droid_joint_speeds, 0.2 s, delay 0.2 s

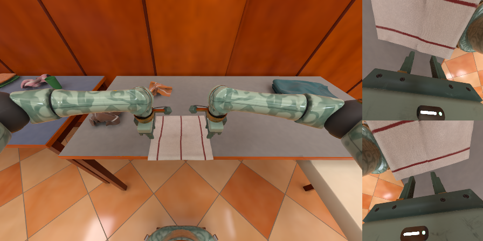R joints 92 33 -92 104 103 -98 13, 511 -125 848, 14 1 -99, 99 -1 14, 41. L joints 97 34 -100 105 102 -92 12, 511 132 846, 15 0 -99, -99 0 -15, 41. Torso joints 254. Base. Head 0 48. Camera 181 0 1287, 67 0 -74, 0 -100 0

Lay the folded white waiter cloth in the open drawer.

[-0.07, 0.11, -0.25, 0.77, -0.76, -0.24, 0.86, 0.60, -0.07, 0.12, -0.22, 0.78, -0.83, -0.24, 0.91, 0.60, 0.000, 0.000, 0.000, 0.00, 0.00, 0.00]
